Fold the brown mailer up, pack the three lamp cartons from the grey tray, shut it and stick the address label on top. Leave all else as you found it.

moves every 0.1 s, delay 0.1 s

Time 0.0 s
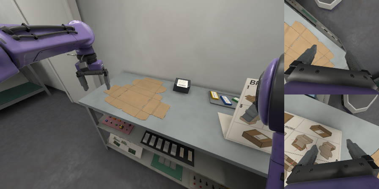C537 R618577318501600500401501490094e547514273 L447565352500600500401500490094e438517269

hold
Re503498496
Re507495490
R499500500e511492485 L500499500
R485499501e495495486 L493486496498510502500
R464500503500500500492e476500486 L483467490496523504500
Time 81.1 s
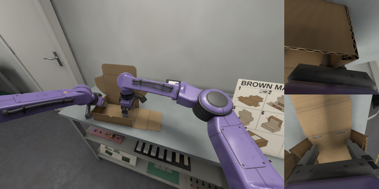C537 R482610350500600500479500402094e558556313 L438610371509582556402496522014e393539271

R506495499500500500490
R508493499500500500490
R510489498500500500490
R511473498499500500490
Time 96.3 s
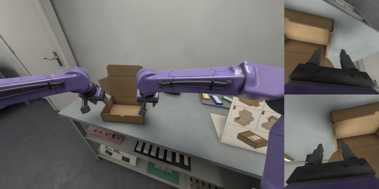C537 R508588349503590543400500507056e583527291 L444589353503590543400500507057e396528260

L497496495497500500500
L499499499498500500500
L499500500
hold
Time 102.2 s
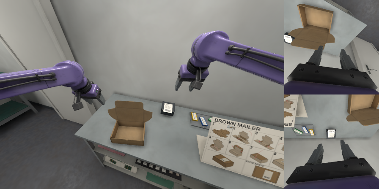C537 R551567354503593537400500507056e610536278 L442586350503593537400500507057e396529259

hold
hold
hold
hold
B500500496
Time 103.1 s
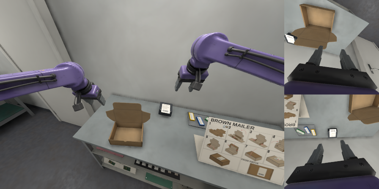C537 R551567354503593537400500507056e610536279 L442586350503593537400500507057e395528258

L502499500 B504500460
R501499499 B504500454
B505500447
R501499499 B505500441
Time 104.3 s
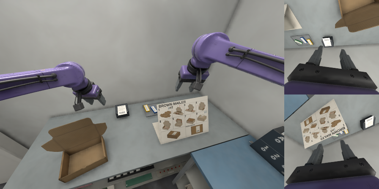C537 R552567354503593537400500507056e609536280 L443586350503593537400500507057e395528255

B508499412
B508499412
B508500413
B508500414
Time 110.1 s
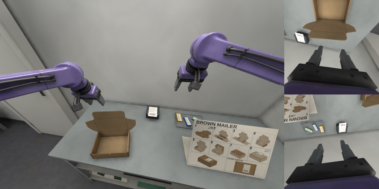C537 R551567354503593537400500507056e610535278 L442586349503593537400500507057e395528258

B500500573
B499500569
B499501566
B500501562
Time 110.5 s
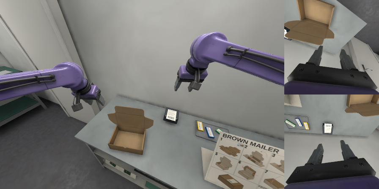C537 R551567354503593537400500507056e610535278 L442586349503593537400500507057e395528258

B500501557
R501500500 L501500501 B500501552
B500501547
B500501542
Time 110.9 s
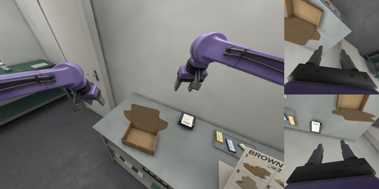C537 R551567354503593537400500507056e610535278 L442586349503593537400500507057e395528258

B500501536
B500501531
R501500499 B500501525
L501500500 B499501519
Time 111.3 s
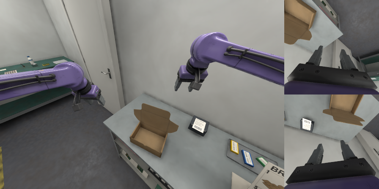C537 R551567354503593537400500507056e610536278 L442586350503593537400500507057e395528258

B499501512
R502500499 L502499500 B500501507
hold
hold
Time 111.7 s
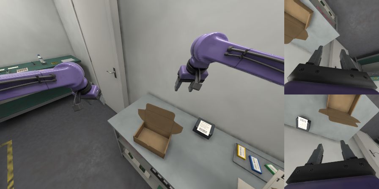C537 R551567354503593537400500507056e610536278 L442586350503593537400500507057e395528259

hold
hold
L500500499
hold
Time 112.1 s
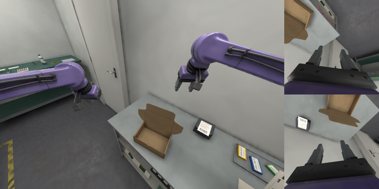C537 R551567354503593537400500507056e610536278 L442586350503593537400500507057e396528258

hold
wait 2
R500501500
R500504502499500502500
R501509504498499504500
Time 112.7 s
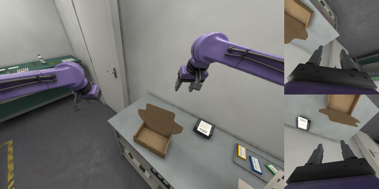C537 R551567354503593537400500507056e610536278 L442586350503593537400500507057e396528258

R502516507497499506500e508516508
R504522509496498508500e511522510
R506529512495498510500e514529511
R509535513494499513500e516534510
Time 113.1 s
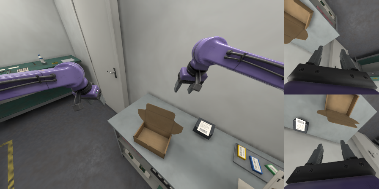C537 R552571356497594534400495506056e612540280 L442586350503593537400500507057e396528259

R513541514493500514500e518539508
R519546515493502515500e520544505
R526552515493504516500e522547500
R534557514494506516500e523550494
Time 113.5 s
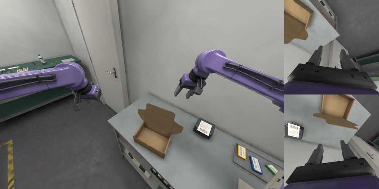C537 R555583360483595527402481507056e618551283 L442586350503593537400500507057e396528258

R543562511494509516500e524549485
R552565507494511514500e523548479
R562568502495513512500e523544470
R571569495496515509500e522538464
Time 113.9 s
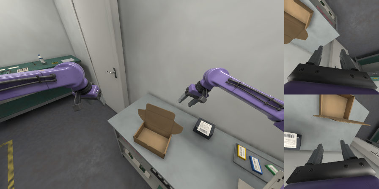C537 R567602364469592522408465516056e625567279 L442586350503593537400500507057e395528258

R581569488496517505500e521531457
R588566479497518501500
R594561471497518498500
R597554463497518494500e511505450 Le499500500
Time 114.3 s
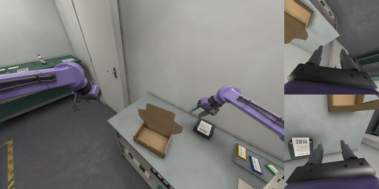C537 R591624362465591524415459534056e631578267 L442586350503593537400500507057e395528258

R599546457497516490500e507497452
R600536452497515487500e505486454 Le499500501
R600526449497514484500e502477457
R591514450496511483500e500475465
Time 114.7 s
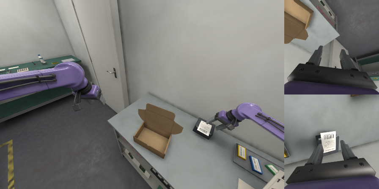C537 R622641350477594527420466550056e635579252 L442586350503593537400500507057e395528259

R582505452496509482500e498473472
R572497457496506483500e496472477
R563492462496505484500e495472482
R553488468496503485500e494473486
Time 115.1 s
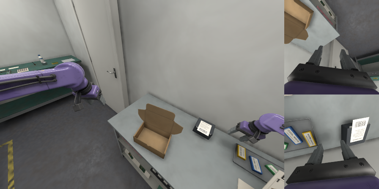C537 R649644335497597525422482560056e634571241 L442586350503593537400500507057e395528259

R543487474497502487500e495479490
R532488480497501489500e495482493
R523491486498500492500e496486495
R513494492
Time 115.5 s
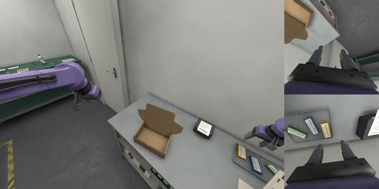C537 R665640326512597521422496562056e633563237 L442586350503593537400500507057e395528259

hold
R502499499
hold
hold
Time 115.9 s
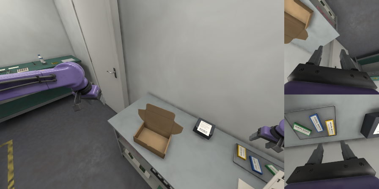C537 R668639324516597520421500562056e632561237 L442586350503593537400500507057e395528259

R501514501
R501528502500501500497
R502540503
R502544504
R503545504
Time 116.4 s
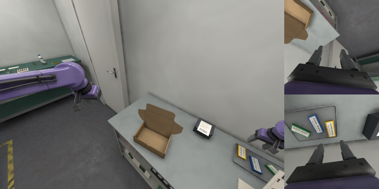C537 R669647324516597520422500562053e633564240 L442586350503593537400500507057e395528259

R502545504
R502544504
R502544504
R503545504
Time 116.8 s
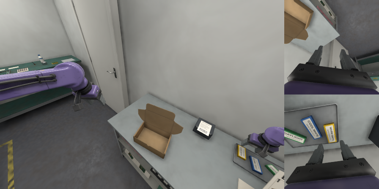C537 R669660326516597520422500563053e634569244 L442586350503593537400500507057e395528259

R503543504
R503531503
R501517501500500499489
R501506499
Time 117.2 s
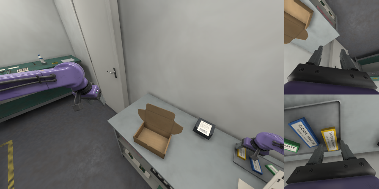C537 R670674327516597520422500562053e635575250 L442586350503593537400500507057e395528259

R501501498
R501502499
R501504499
R500505500
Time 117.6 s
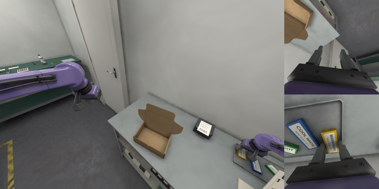C537 R671675327517597520422500563042e635576251 L442586350503593537400500507057e395528259

R500505500
hold
R500501500500500500494
hold
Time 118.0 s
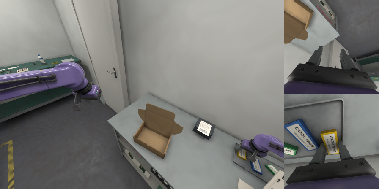C537 R671677327517597520422500563042e635577251 L442586350503593537400500507057e395528259

hold
R500500500
R500498500500500500496
R500486500
R498471503
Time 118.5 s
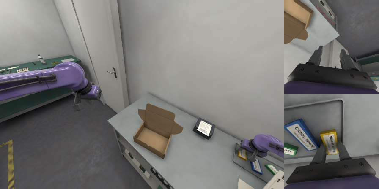C537 R671677327517597520422500563039e635577251 L442586350503593537400500507057e395528259

R489459519498499500500
R477453537496498500500
R464450547494496500500
R454448547493496500500
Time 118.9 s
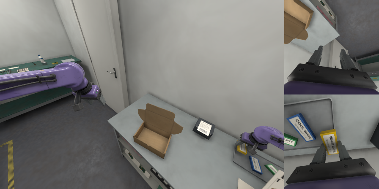C537 R667664334516597518421502561039e635575250 L442586350503593537400500507057e395528259

R445447536493495500500
R437447523493496500500
R430449509494495500500
R426453498494496500500
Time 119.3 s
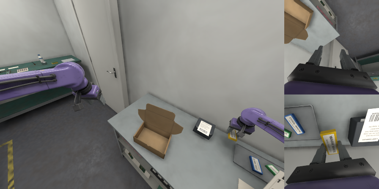C537 R649648344515598512418506557039e634578255 L442586350503593537400500507057e395528258

R423459489495496500500
R421464482496497501500
R420470477497497501500
R418475474498497501500
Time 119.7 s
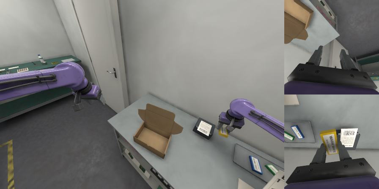C537 R625634341515598508416509553039e634577255 L442586350503593537400500507057e395528259

R417481472499497501500
R415487472
R414494473501498501500
R413500476
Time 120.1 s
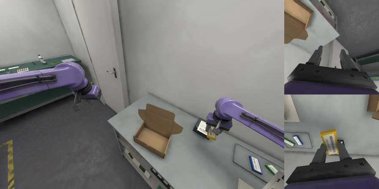C537 R599628333515599508414509551039e634577256 L442586350503593537400500507057e395528259

R413507481503499501500
R413514487504499501500e481529554
R415523497505499501500
R417531506505499502500
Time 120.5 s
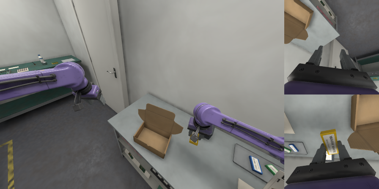C537 R571630327515598512414507550039e631583268 L442586350503593537400500507057e395528259

R422538517506499502500
R428544527507500501500e452540555
R436549536507500501500e449543545
R446550540506500501500e451542534
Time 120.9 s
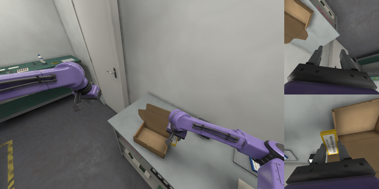C537 R545644334514597518414503550039e614598292 L442586350503593537400500507057e395528259

R463538531505500501500
R480522518
R493509507
hold
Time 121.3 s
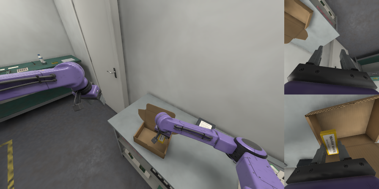C537 R535653341514597522414501551039e606605297 L442586350503593537400500507057e396528258

hold
hold
R500512501
R500523502
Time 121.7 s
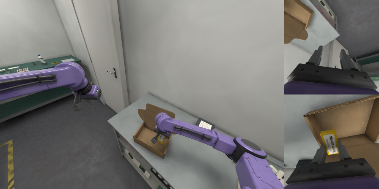C537 R535654342513597522414500550039e605606297 L442586350503593537400500507057e395528259

R501532502500499500500e498514494
R502535502e498515493
R502535502e498516492
R501534502e497515493
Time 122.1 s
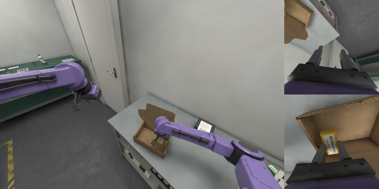C537 R535663342513597522413500550039e605609296 L442586350503593537400500507057e395528259

R501529501
R501522501
R501516501
R500514500
